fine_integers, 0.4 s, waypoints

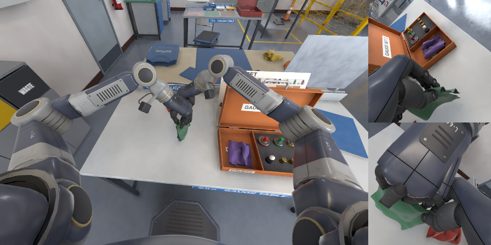R 509 38 184, 0 1 -100, 6 100 1, 0, tips 16 36 125, 27 49 125, 4 50 125, -10 43 56, -22 42 51. L 425 46 184, 0 1 -100, 7 100 1, 0, tips 14 -35 125, 26 -48 125, 6 -51 126, -10 -43 56, -22 -42 51. Base. Head 5 52. Camera 109 7 606, 61 5 -79, 9 -100 0
50884,3844,18355,-991,-31351,-101,0,1567,3644,12463,2740,4926,12536,354,4981,12465,-1018,4319,5595,-2198,4172,5098,42492,4553,18409,-1119,-31355,-88,0,1364,-3531,12498,2603,-4759,12485,649,-5106,12612,-1010,-4301,5576,-2179,-4155,5095,0,0,0,878,9081

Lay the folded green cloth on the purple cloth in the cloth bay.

50772,2830,18355,-974,-31352,-51,0,1781,6045,11479,2045,3777,12084,481,4086,12001,-1069,4306,5557,-2119,4063,5206,42181,3522,18409,-1094,-31347,-63,0,1819,-6197,11410,1978,-3645,11977,552,-3968,11966,-1017,-4277,5570,-2075,-3985,5242,-74,94,-4,925,9012
